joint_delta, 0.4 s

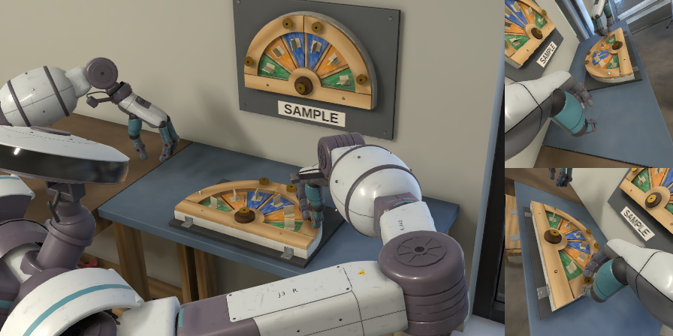R joints 139 35 -98 101 100 -48 -1, 750 54 914, 1 2 -100, 40 92 3, 16, tips 22 40 153, 34 77 154, 9 77 154. L joints 147 94 -97 108 110 -70 -29, 601 525 949, 1 1 -100, -74 68 0, 32, tips 22 -32 154, 34 -84 155, 9 -84 155. Torso joints 266. Camera -110 -924 1755, 51 72 -48, 80 -60 -5

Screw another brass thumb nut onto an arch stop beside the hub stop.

R495500500500496502500485t501511497i499494498m501496499 L500499500499500500500501t500500500i500501501
